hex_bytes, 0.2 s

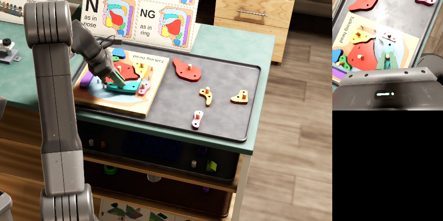R -118 1101 1288, 51 85 12, 21 0 -98, 11. Base. Camera 1168, 2 69 72, 100 -2 0

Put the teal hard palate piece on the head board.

7D780284A800800800FFF800800800
